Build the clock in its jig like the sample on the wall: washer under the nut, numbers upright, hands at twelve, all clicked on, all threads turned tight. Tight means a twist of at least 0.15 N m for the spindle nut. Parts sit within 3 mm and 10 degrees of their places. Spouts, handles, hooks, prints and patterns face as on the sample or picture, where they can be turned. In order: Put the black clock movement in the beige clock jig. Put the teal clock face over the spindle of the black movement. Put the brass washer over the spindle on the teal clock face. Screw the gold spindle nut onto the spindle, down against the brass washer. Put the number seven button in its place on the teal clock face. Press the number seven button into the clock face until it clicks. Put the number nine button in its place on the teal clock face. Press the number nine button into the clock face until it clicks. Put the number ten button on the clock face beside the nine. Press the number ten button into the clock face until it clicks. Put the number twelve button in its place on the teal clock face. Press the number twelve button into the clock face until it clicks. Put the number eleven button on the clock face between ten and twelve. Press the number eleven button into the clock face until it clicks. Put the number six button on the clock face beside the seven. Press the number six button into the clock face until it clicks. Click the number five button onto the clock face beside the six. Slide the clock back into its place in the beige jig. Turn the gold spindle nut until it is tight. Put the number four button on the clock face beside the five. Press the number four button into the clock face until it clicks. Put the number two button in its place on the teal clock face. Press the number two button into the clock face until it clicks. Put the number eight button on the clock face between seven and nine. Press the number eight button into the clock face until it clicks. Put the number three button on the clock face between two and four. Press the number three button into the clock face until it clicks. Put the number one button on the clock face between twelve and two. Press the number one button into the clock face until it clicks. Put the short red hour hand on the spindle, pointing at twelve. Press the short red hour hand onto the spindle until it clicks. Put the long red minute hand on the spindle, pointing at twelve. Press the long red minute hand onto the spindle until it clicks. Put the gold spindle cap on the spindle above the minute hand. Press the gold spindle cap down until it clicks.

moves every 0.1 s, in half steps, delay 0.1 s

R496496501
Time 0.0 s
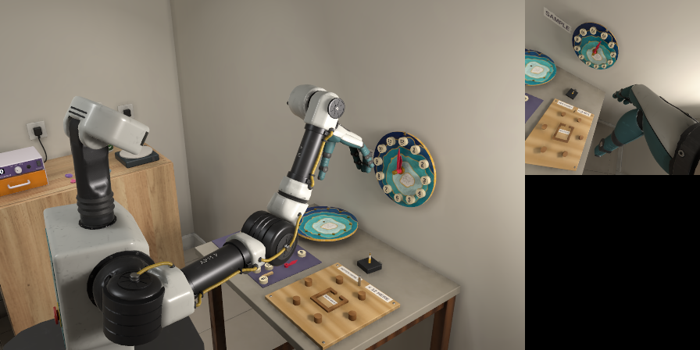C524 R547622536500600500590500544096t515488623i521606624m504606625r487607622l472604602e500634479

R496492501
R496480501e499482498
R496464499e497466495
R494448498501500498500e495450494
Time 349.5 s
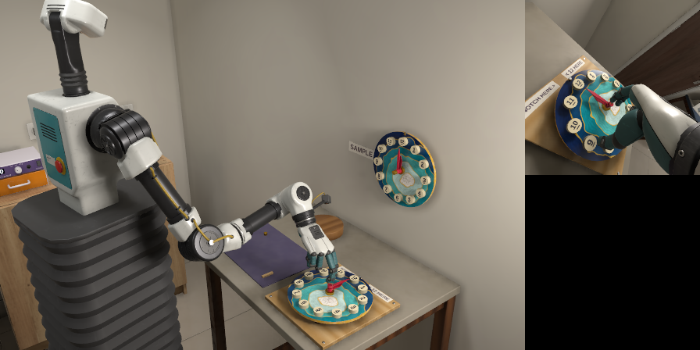C524 R535705549494600496558500419073t515503624i523591625m506591625r490540566l478539560e455667529

hold
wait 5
R498500501
R499504504
R497506503
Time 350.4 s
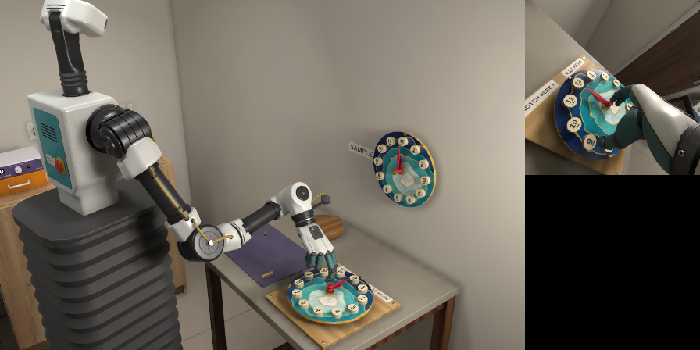C524 R536706549494600496558500419073t515503624i523591625m506591625r490540566l478539560e455667530

R498506501
R498506499
R498508499
R498510501
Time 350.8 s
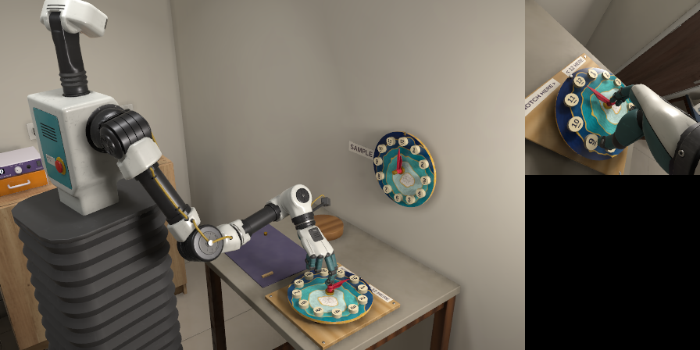C524 R536708549494600496558500419073t515503624i523591625m506591625r490540566l478539560e455667530

R498514501
R498520501
R498524501
R498524501501500502500i501501500
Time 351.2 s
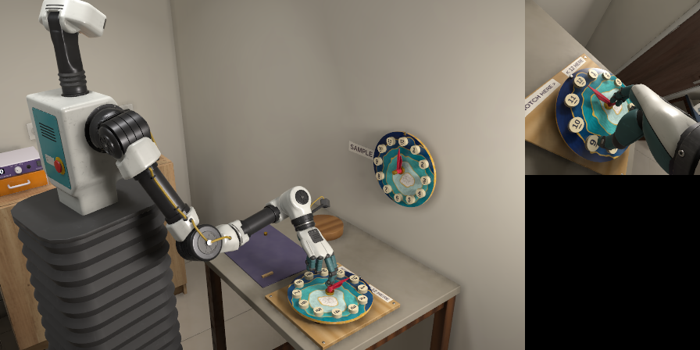C524 R536709549496600494558498419073t515503624i523590625m506590624r490540566l478539560e454668531

hold
hold
Rm501501502
Rm501502502
R496514501i502502501
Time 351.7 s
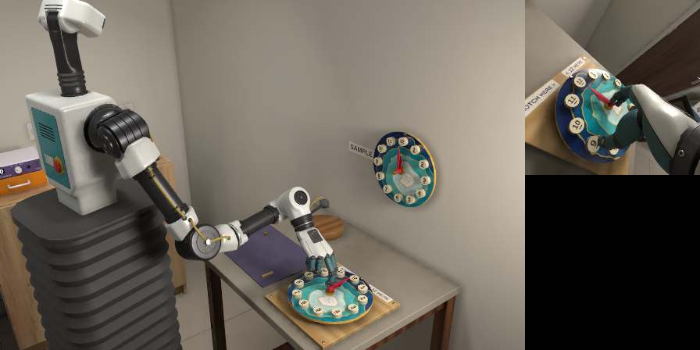C524 R536709549497600493558496419072t515503624i523589625m506590624r490540566l478539560e454668531

R495502503
R498492501
R498486501i502502500m500502501
R498482501i500500499
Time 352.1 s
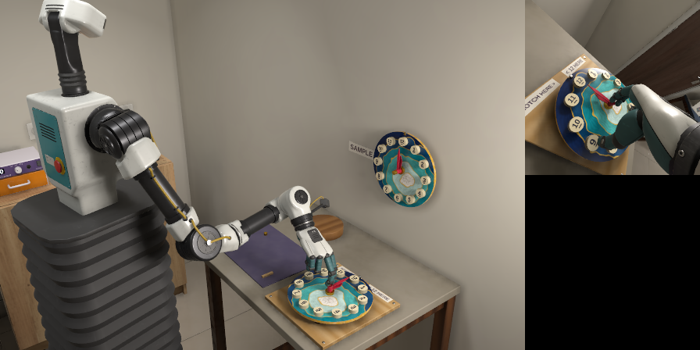C524 R536708549495600494558498419074t515503624i525592626m507591626r490540566l478539560e455668530

R495482503m500500499
R497486503i499499500m500499499
R498492501
hold
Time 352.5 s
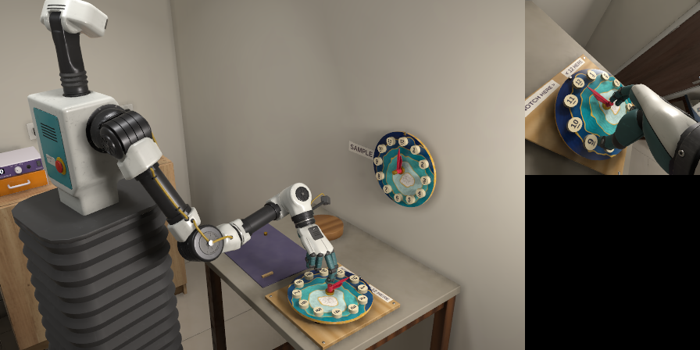C524 R536706549494600495558499419074t515503624i524591625m507591625r490540566l478539560e455667530

hold
hold
hold
Rt500499500i499502500m499494499
Rt500494500i496507500m498474490
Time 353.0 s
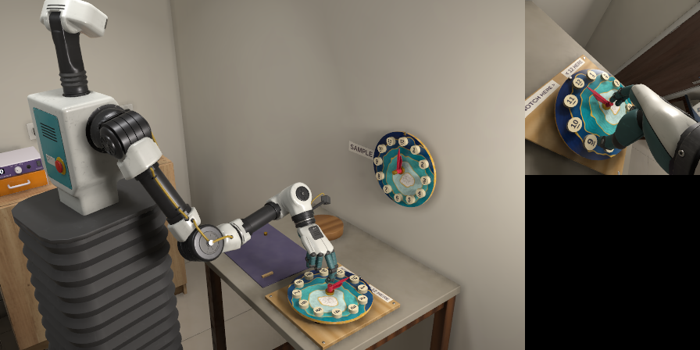C524 R536706549494600495558500419073t515502624i524591626m506590625r490540566l478539560e455667530

Rt500489500i493512499m499459472
Rt500487499i493512498m500462457
Ri495507498m503478464
hold
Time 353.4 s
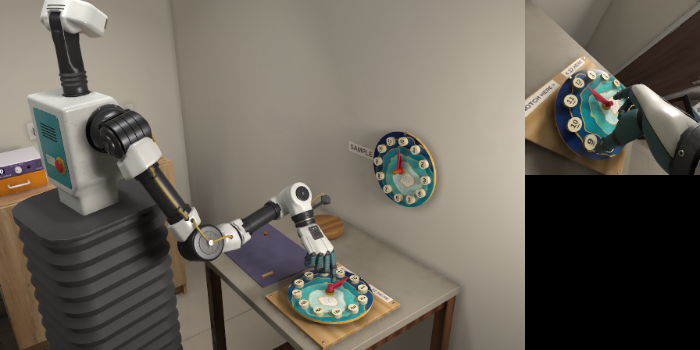C524 R536706549494600495558500419070t515490624i516605624m506545585r490540566l478539560e455667530

Rm500498493
Rt500499500m500499494
hold
R496492505500496500500t500515501i499485501m500500497
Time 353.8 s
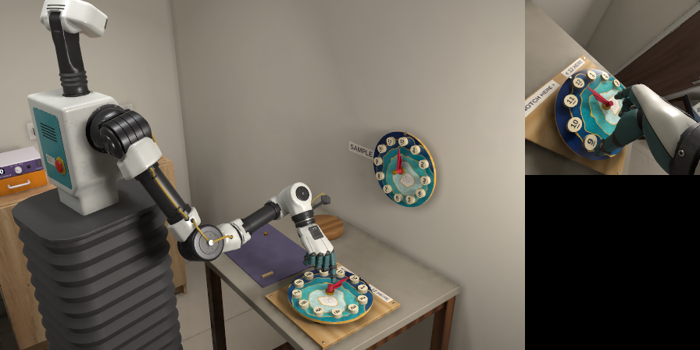C524 R536706549494600495558500419072t515488623i516605624m506543575r490540566l478539560e455667530

R491484516500490500500t500512502i499483498
R483484535500476500500t500514501i499485496
R471494560501456498500i501486483
R460506582502438499500i501488485
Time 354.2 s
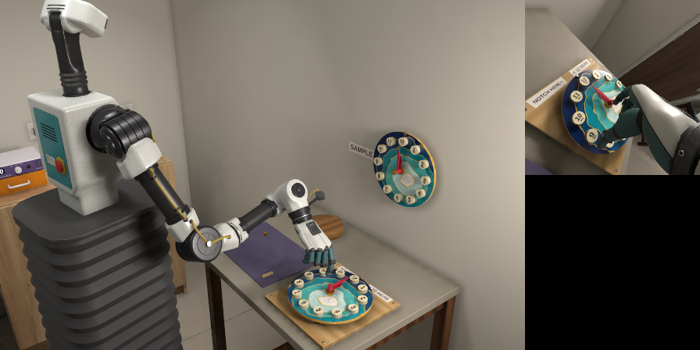C524 R533704556495600494571500429045t515504626i515584619m506543574r490540566l478539560e451669531

R453514599502426499500t500500497i501490488
R451516604502422499500t500505494i501491497
R450518608502418499500t501511486i501495500
R450518608504418499500t501511484i501495500
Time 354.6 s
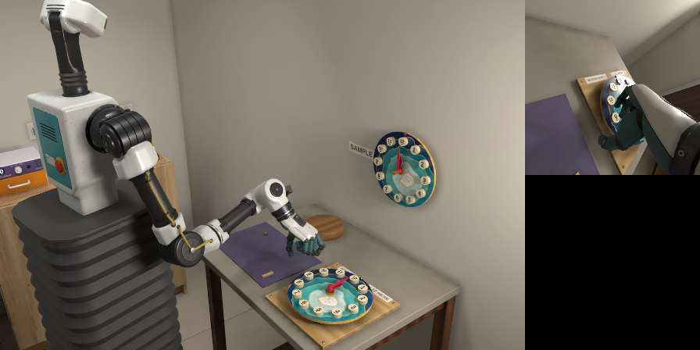C524 R524708576498600494597500475033t516510619i517571608m506543574r490540566l478539560e438675537

R451518606504420499500t501509487i501495500
R453518607504420499500t501508494
R453518607504420499500t501509498
R451518606504420501500t500503499i500497499
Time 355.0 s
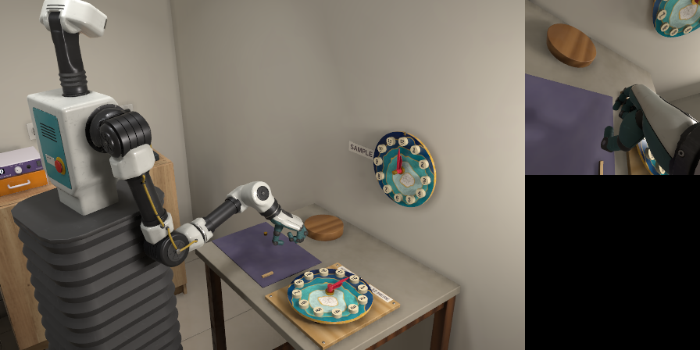C524 R515712597502600495596500529019t517521607i518567608m506543574r490540566l478539560e428677544

R451518606505418504500t501511496i502488494m500500498r500501498l501500498
R453518607503418503500t500502500i499500500m500501500r500500501l501500500
R453518607503418503500t500502500i499503501m500500501r500500501
R453516605503422503500t500500501m500500501l500500501
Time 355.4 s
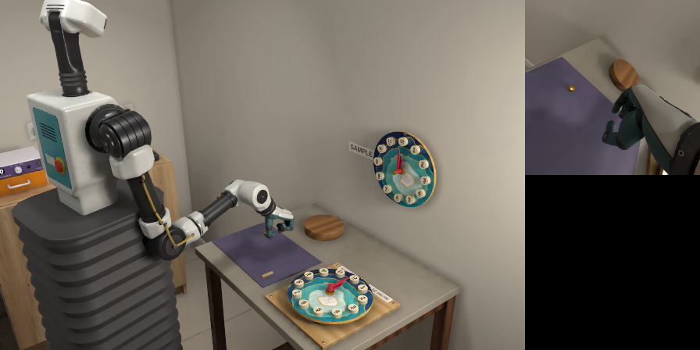C524 R506716618502600498565501576012t517527606i518564607m506544574r490540566l479539559e427676553

R456516597503426503500t500501501
R462516583503438503500
R474520559503456503500
R484516533501474502500
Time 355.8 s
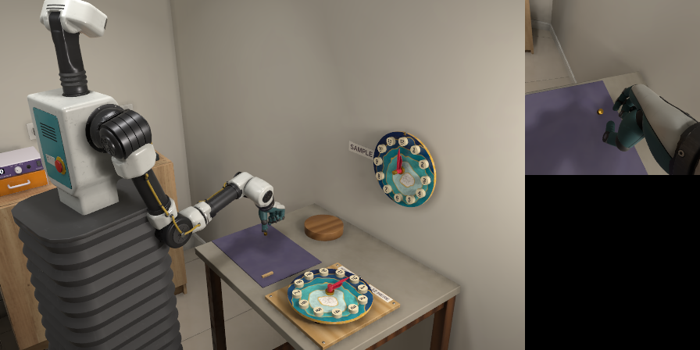C524 R499720635501600499528500596012t517528607i517566607m506544574r490540566l479539560e431673563

R492508512
hold
hold
hold
hold
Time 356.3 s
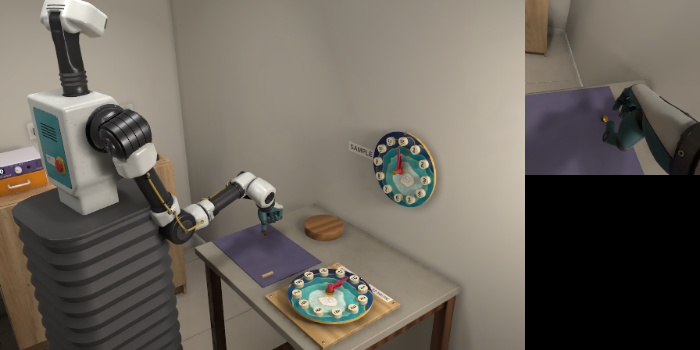C524 R498721637500600500524500597012t517528607i517566607m506544574r490540566l479539560e432672564

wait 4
R496512499
R494528498
R494536498
R498532499
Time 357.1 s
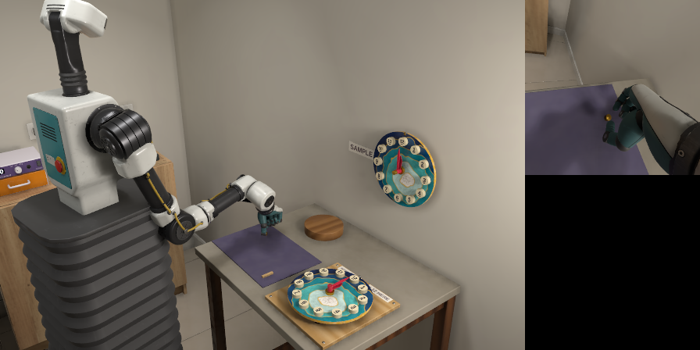C524 R497726636500600500523500597012t517528607i517566607m506544574r490540566l479539560e432673564

R498520499
hold
hold
R498500501t500505500i500496501
hold
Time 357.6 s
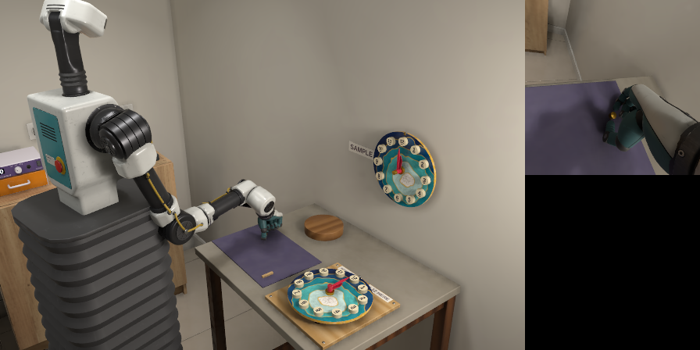C524 R498728636500600500524500597012t517528607i517566607m506544574r490540566l479539560e432673564

Ri500495501
Ri501495500
Ri501495500
Rt501501500i501495500
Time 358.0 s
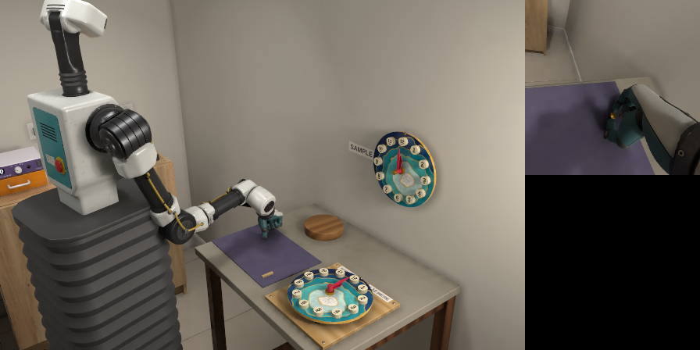C524 R498728637500600500524500597004t517533607i518561608m506543574r490540566l479539560e432672564

Rt500502500i500495500
Rt500503500i500495500
Rt500500499i500499499
Rt501502498i501497498m500500498r500500498l500500498
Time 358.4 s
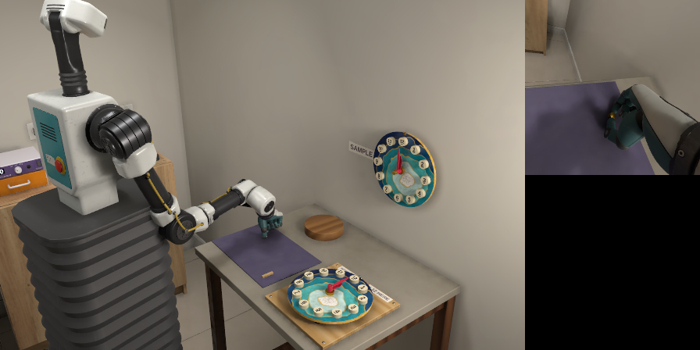C524 R498728637500600500524500597002t517534607i518559608m506543574r490540566l479539560e432672564

Rt501505496i501494496m500500497r500500497l501500497
Rt501506497m500500497
R497496497t500506497i501494497m500500497r500500497l501501497
R500482494500498500500i501494498m500500497r500500497
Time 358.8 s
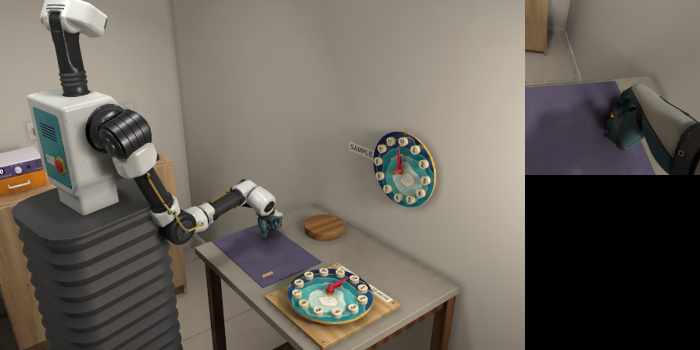C524 R498729636500600500524500597001t518535605i518558607m506544571r490540563l479539557e432673564

R505466483500496500500m500500497l500500498
R522460455500492500500m500500497r500500497l500500498
R536464423500488500500i501494497m500500497l500500498
R548468398500484500500
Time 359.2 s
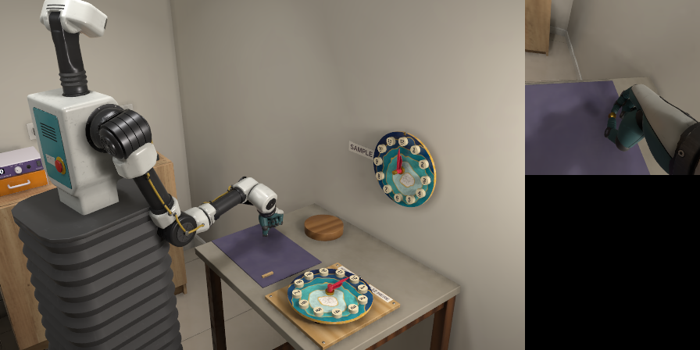C524 R500723630500600500520500598001t517535606i518558607m507544568r490540560l479540554e436674556

R553472387502482501500m500500497r500501498l500501498
R557472382500482500500
R555474383500482500500
R554474385500482500500m500501498r499501498l500501499
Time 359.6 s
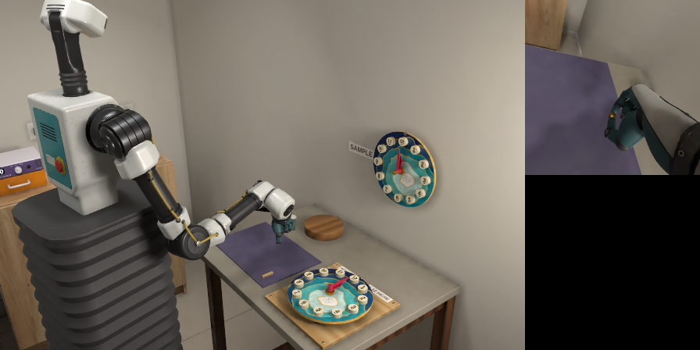C524 R511718607500600500508500600001t517535605i518558607m507544564r490541558l479541552e449671534

R555472383500480500500
R554472385500480500500
R555474383500482500500t501505498r500502499l500501499
R555474383499482502500
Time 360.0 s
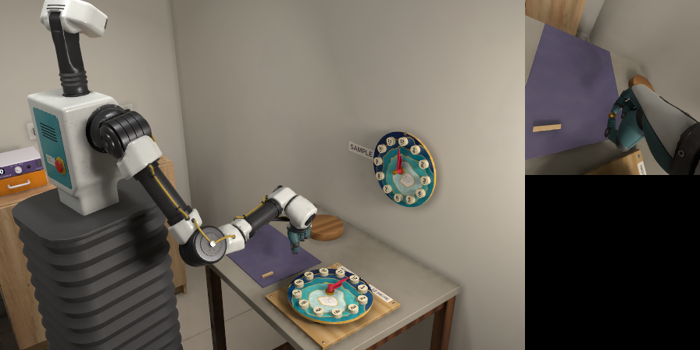C524 R523713584501600500494500600001t517535605i518558607m507545563r490541556l478541551e462658513

R557474382499482502500
R557472382500482500500
R554472385502482501500
R550474390500482500500
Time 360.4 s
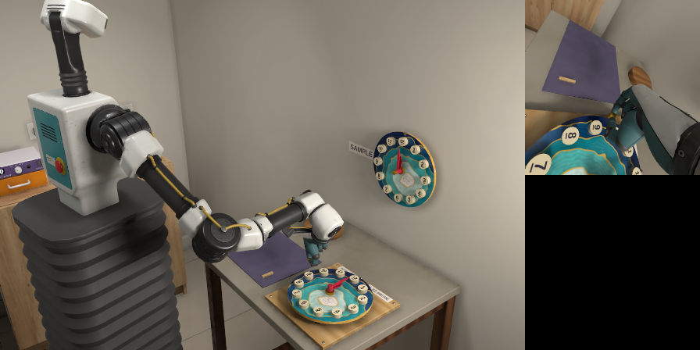C524 R534709560500600500482500598002t518535606i518558607m507545563r490543556l478542551e472644503

R546480403500484500500
R535494427500488500500
R520508456500492500500
R505510483
